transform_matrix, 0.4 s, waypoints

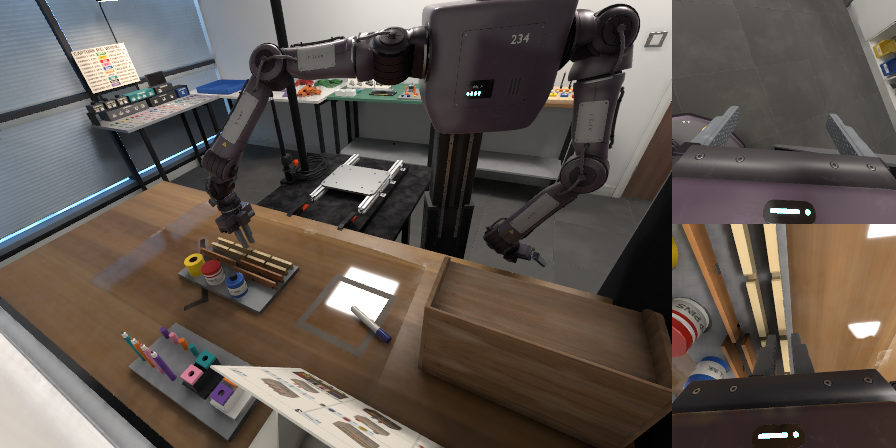R 179 -689 964, 8 16 -98, -91 42 0, 18. L 18 270 724, -20 66 -72, 71 60 36, 110. Base. Camera 906 -270 1576, -79 -13 -60, -9 99 -10
right matrix: -0.409 -0.909 0.076 0.179 -0.895 0.416 0.159 -0.689 -0.176 -0.003 -0.984 0.964; gripper: 0.018
left matrix: -0.673 0.712 -0.202 0.018 0.440 0.605 0.664 0.270 0.595 0.357 -0.720 0.724; gripper: 0.110
base: 0.000 0.000 0.000

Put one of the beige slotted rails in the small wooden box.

right matrix: -0.404 -0.912 0.069 0.185 -0.898 0.410 0.158 -0.681 -0.172 0.002 -0.985 0.932
